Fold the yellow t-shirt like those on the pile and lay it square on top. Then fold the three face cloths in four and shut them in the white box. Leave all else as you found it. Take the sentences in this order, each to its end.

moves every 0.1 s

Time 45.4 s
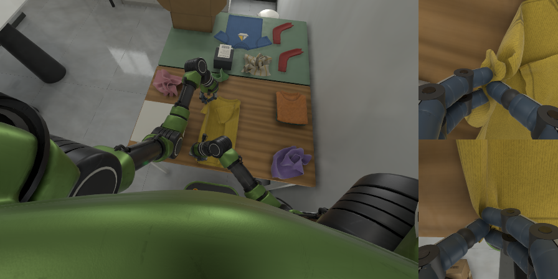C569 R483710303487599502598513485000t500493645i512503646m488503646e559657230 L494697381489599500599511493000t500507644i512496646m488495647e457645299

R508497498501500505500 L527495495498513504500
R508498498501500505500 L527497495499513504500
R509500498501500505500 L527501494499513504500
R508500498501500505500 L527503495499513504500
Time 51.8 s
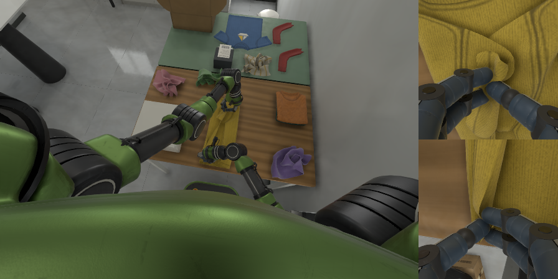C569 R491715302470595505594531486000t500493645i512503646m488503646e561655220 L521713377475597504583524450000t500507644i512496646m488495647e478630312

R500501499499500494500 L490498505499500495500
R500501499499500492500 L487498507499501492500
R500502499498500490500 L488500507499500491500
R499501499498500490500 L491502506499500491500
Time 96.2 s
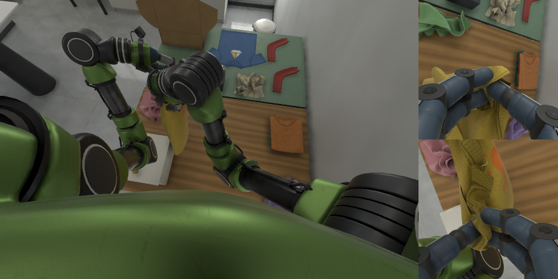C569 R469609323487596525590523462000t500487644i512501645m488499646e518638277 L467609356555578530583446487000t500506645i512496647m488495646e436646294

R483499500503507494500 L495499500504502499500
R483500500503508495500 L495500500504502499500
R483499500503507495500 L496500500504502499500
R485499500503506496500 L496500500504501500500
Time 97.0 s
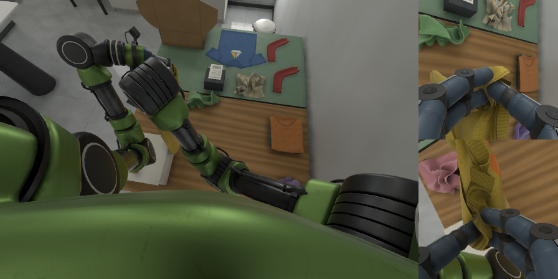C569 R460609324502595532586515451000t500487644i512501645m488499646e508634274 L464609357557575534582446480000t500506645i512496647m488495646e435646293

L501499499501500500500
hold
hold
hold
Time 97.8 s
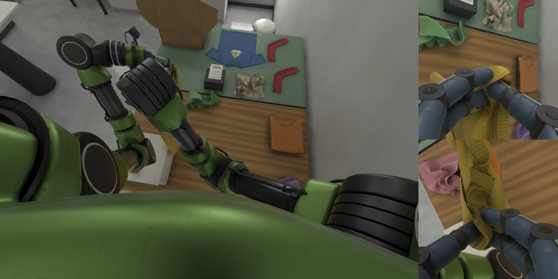C569 R459609324502595532586515450000t500487644i512501645m488499646e508634273 L464609357557574535582446480000t500506645i512496647m488495646e435647292

hold
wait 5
R503501498500501500500 L503500498
R505503498 L505503498500500501500
R509507497500501499500 L509507497501500503500
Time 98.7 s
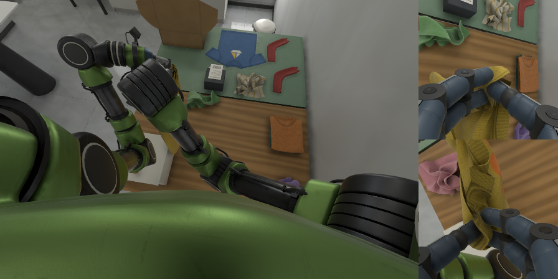C569 R460609324502595532585515450000t500487644i512501645m488499646e508634273 L465610357557574535582447480000t500506645i512496647m488495646e436647292

R513511497500502498500 L513511496501500504500
R518517496499503498500 L519516495502500506500
R522521496499503497500 L523520495501500506500
R525523495498503498500 L526522495501501507500
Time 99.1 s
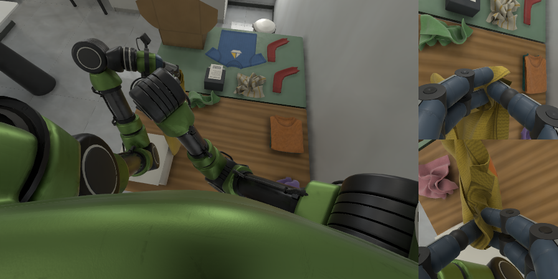C569 R465615323506595531584512447000t500487644i512501645m488499646e513638271 L471615356552577536585452479000t500506645i512496647m488495646e440649288

R526523495498502499500 L526523495500502507500
R526524495497502500500 L526523495500503508500
R526524496496501500500 L526523495499504508500
R526524496496501500500 L526523495499504507500
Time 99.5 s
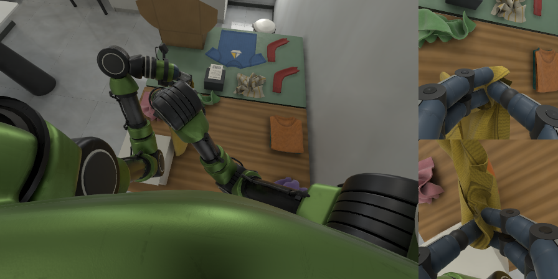C569 R474624322507596528583510445000t500487644i512501645m488499646e522644267 L479624355546582534589460477000t500506645i512496647m488495646e444650284

R526523495496500500500 L526523495499504507500
R526523495496500500500 L526523495499504507500
R526523495496500500500 L527522495499504507500
R527524496496501500500 L527522495499504507500
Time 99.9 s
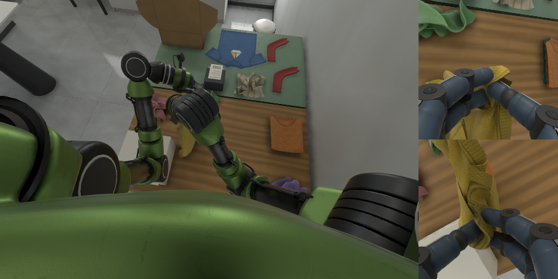C569 R483632320507597523583507445000t500487644i512501645m488499646e532648263 L488632353540586531591467473000t500506645i512496647m488495646e448651280

R527523496496501500500 L527522495499504507500
R527523495496502501500 L526523495498504507500
R526523495496503501500 L526523495498505507500
R526523495497505502500 L526523495497506508500
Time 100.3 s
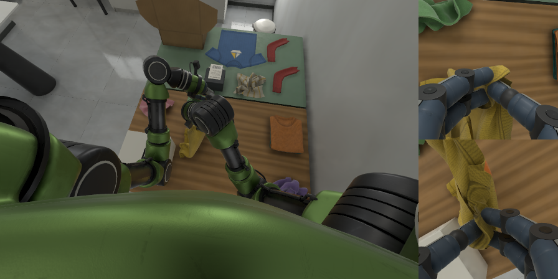C569 R492641319507598518582505443000t500487644i512501645m488499646e541652257 L497641352534590527592475469000t500506645i512496647m488495646e450652278

R526524495497506502500 L526523495497506508500
R526523495497506502500 L526522496497506508500
R526523496497507502500 L526522496497506507500
R526523496497507502500 L527522496497506507500
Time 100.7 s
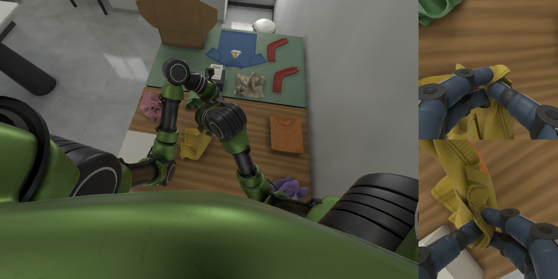C569 R503648316505599513577504436000t500487644i512501645m488499646e551653247 L508648349527594521591482463000t500506645i512496647m488495646e455650278

R526523495497507501500 L527522495496507507500
R526523495497506501500 L527522495496507507500
R526523495498506501500 L526523496496506507500
R526524496498507502500 L526523496497506507500
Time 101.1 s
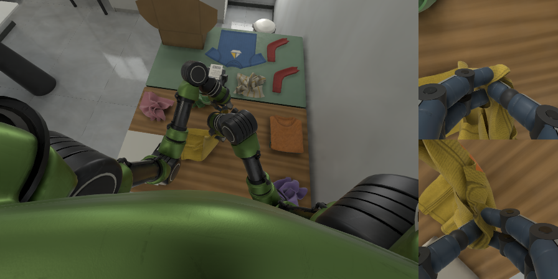C569 R512657315504599509572503430000t500487644i512501645m488499646e558653238 L517657348520597514589488456000t500506645i512496647m488495646e459649281

R525523495497507502500 L526523496497506507500
R525523495497507502500 L526522495497507507500
R525523495497506502500 L526522496497506507500
R526524496498506501500 L525523496497505506500
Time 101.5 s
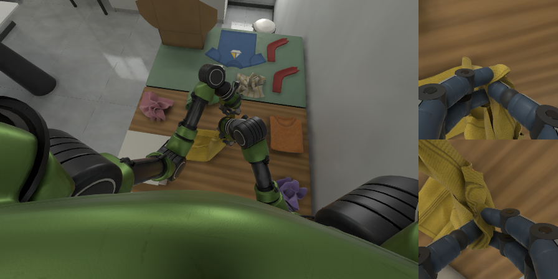C569 R521665314502600505566502425000t500487644i512501645m488499646e562652229 L526665347511599509586495450000t500506645i512496647m488495646e464648283

R526524496499505501500 L525523496498504504500
R526523496499505500500 L525523495498503503500
R525523495499504500500 L526523495499503502500
R525523495499504500500 L526522495499502502500
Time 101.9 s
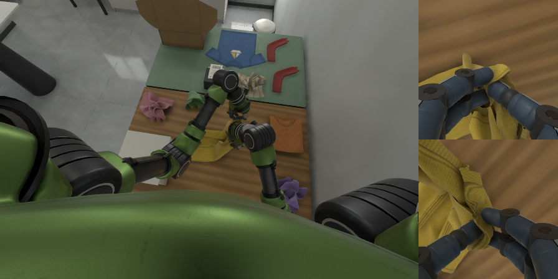C569 R530673312502600503561502421000t500487644i512501645m488499646e563651220 L535674345507600506584497446000t500506645i512496647m488495646e469646285

R525523495500504500500 L525523495499502502500
R525523495500504500500 L525523495499502502500
R525524495500504500500 L525523496499502501500
R525524496499504500500 L525523496499502501500
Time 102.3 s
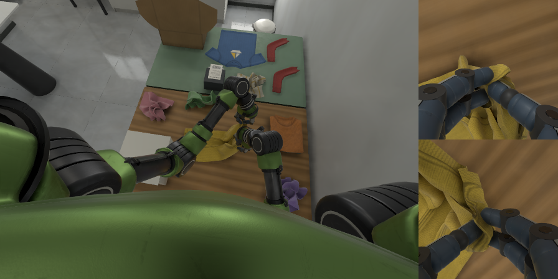C569 R539682311501600502557501418000t500487644i512501645m488499646e561649213 L545682344504600504583499444000t500506645i512496647m488495646e473644287

R524524496499504501500 L524523496499502501500
R524524496 L524524495499502501500
R523525495500503500500 L523524495499502501500
R523525495 L523524496499502501500
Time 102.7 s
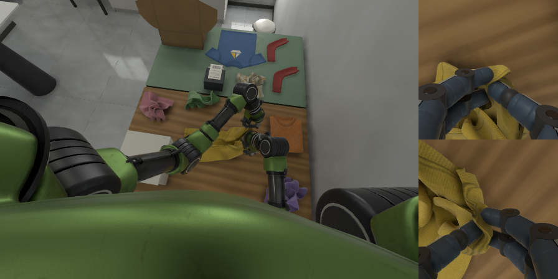C569 R548691310500600501554501416000t500487644i512501645m488499646e557648209 L553691343502600502582499442000t500506645i512496647m488495646e478642289

R523525495 L523525496499502501500
R523525496500501500500 L523525496
R522525496 L522525496500502500500
R522526496 L522526496500503500500
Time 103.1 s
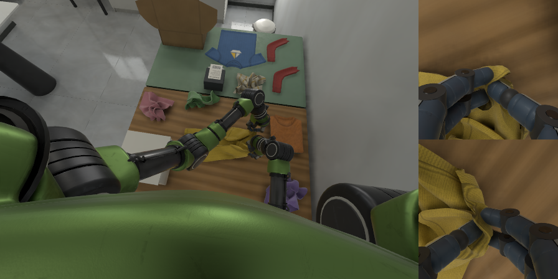C569 R556700308500600501553501415000t500487644i512501645m488499646e552647207 L561700342501600501580500441000t500506645i512496647m488495646e485638292

R521526496499500500500 L521525496
R519523497 L518522496500502500500
R515518497 L515518497500502500500
R510513497 L511512497
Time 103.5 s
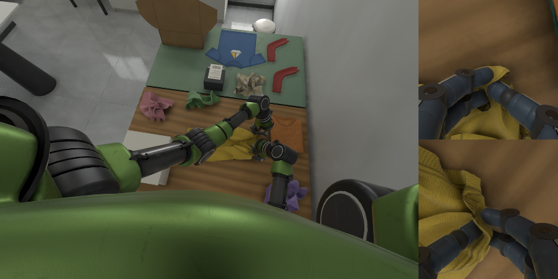C569 R563709307500600500553500415000t500487644i512501645m488499646e548648210 L568709340500600501579500438000t500506645i512496647m488495646e491633295

R506508498500501499500 L506507498
R503504499 L502503498
L500501499
hold
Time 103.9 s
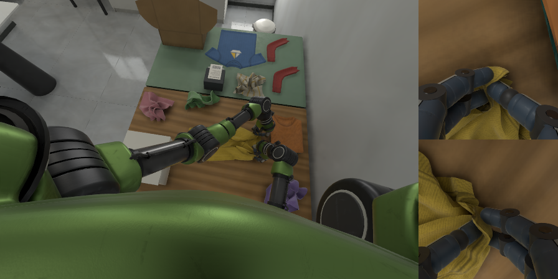C569 R565711307500600500552500415000t500487644i512501645m488499646e547648210 L570711340500600501578500438000t500506645i512496647m488495646e493631296

hold
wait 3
R497499500 L498499500
L497499500
hold
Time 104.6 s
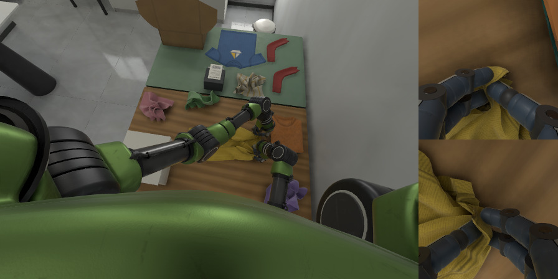C569 R565711307500600500552500415000t500487644i512501645m488499646e547648210 L570711340500600501578500438000t500506645i512496647m488495646e493631296

hold
hold
L499501499
L499502499
L499503499
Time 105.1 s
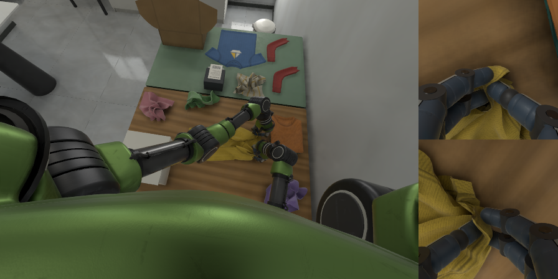C569 R565711307500600500552500415000t500487644i512501645m488499646e547648210 L570711340500600501578500438000t500506645i512496647m488495646e493631296

L499503500499501500500
hold
hold
L499500499
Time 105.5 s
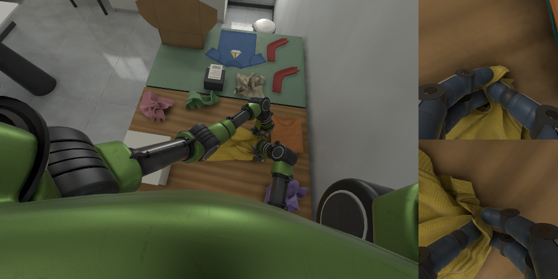C569 R565711307500600500552500415000t500487644i512501645m488499646e547648210 L570712340500600500578500437000t500506645i512496646m488495646e494630297

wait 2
L500500498t500474483i500521487m500519489
L501500498t500491493i500505495m500505496
L502500497t500511499i500487499m500488500
L503500497t500518501i500482500m500483501
L503499496t500520502i500480501m500481502
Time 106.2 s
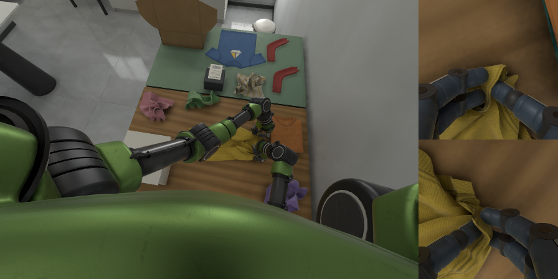C569 R565711307500600500552500415000t500487644i512501645m488499646e547648210 L571712340500600500578500437008t500513644i512488645m488488645e495630297

L502499496t500512502i500487501m500483501
L502499497t500504501i500495501m500488501
L502499497m500492500
Lt500497499i500502500m500501500
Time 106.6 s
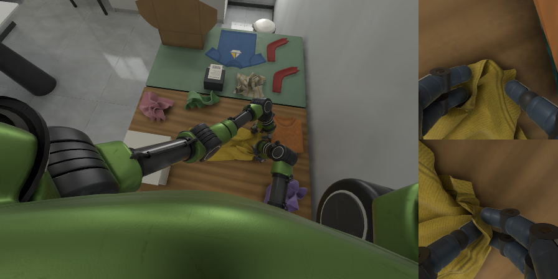C569 R565711307500600500552500415000t500487644i512501645m488499646e547648210 L572712339500600500578500437033t500525646i512476647m488473646e495629297

L500500498t500492497i500506498m500509499
Lt500487496i500510497m500514498
Lt500489496i500509497m500512497
Lt500495499i500505499m500507499
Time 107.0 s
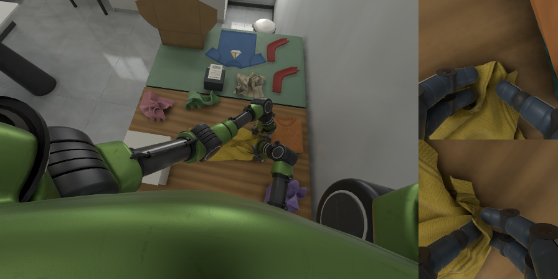C569 R565711307500600500552500415000t500487644i512501645m488499646e547648210 L572712338500600500578500437013t500514642i512484644m488483645e496629297

Lt500500501
Lt500503502i500499501m500499501
Lt500503502m500499501
Lt500503502i500499502
Lt500503501i500499501m500498501
Lt500502501i500499501
L499499499m500499501
Lm500499501
hold
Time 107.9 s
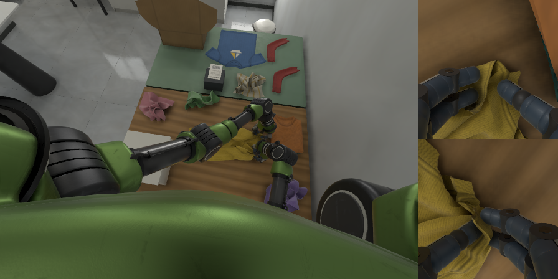C569 R565711307500600500552500415000t500487644i512501645m488499646e547648210 L572712338500600500578500437016t500517645i512484646m488484646e495629296

hold
L499496500t500501500
L499491500501499500500
L498482501501498500500
L497474501500498500500t500505501i500495501m500495501
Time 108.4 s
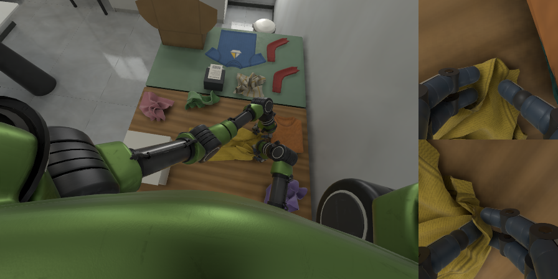C569 R565711307500600500552500415000t500487644i512501645m488499646e547648210 L572710339500600500578500438018t500518645i512484646m488483646e494631295

L494467502500497500500t500506501i500493501m500494501
L490463503500495500500m500494500
L484464504500493500500
L477467505500490500500
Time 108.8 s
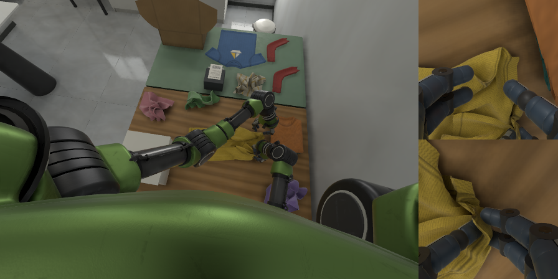C569 R565711307500600500552500415000t500487644i512501645m488499646e547648210 L569698340500600500582500442029t500524646i512477647m488478647e490635293

L468471506500489501500
L460473507500489501500
L454475508500489500500
L450478508500489500500
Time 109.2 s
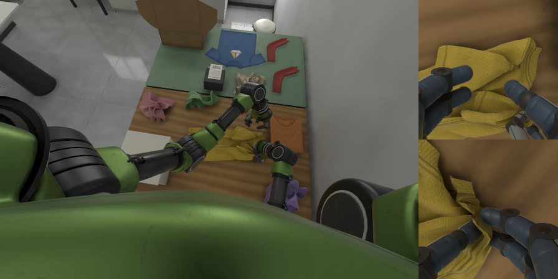C569 R565711307500600500552500415000t500487644i512501645m488499646e547648210 L557688343500600500589500454030t500524646i512477647m488477646e480641289

L449481508500488500500
L449484507500489501500
L451487507500490501500
L453490506500491501500
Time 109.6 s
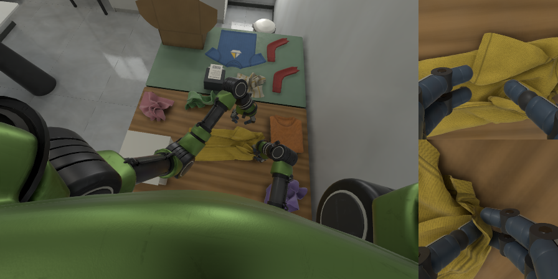C569 R565711307500600500552500415000t500487644i512501645m488499646e548648210 L539682346500600501594500466030t500524646i512477647m488477646e470646285

L455491506500493500500
L455492505499494500500
L455492505500494500500
L454493505500494501500
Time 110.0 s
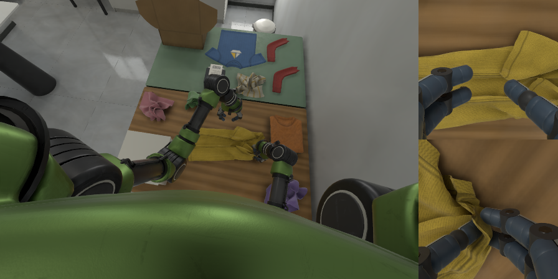C569 R565711307500600500552500415000t500487644i512501645m488499646e548648210 L524679348501600500597499474030t500524646i512477647m488477646e463648281

L454494504500494501500
L454494504500494501500
L454494504500494501500
L453494504500494501500
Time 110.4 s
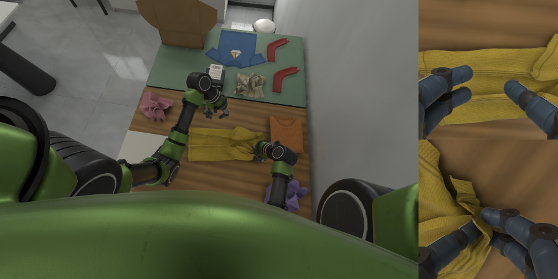C569 R565711307500600500552500415000t500487644i512501645m488499646e548648210 L507677350500600501598500481030t500524646i512477647m488477646e457650278

L453495503500494500500
L453495503500494500500
L452496502500494501500
L452496503500494501500
